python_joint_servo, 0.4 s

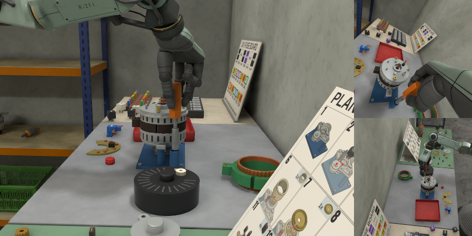R joints 42 25 75 35 -89 -70, 584 -288 177, 0 0 -100, 85 52 0, 19, tips 20 37 148, 31 76 150, 8 73 149, -13 51 67. Torso joints 817. Base. Camera 238 -950 323, 45 86 -25, 89 -46 2
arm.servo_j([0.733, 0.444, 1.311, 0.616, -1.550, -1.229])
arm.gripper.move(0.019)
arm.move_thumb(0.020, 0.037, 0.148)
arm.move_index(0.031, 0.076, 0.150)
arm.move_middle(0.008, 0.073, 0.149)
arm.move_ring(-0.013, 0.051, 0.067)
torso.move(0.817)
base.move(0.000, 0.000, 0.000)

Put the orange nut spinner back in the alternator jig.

arm.servo_j([0.733, 0.442, 1.301, 0.616, -1.540, -1.237])
arm.gripper.move(0.004)
arm.move_thumb(0.024, 0.060, 0.140)
arm.move_index(0.029, 0.062, 0.146)
arm.move_middle(0.008, 0.065, 0.146)
arm.move_ring(-0.013, 0.051, 0.068)
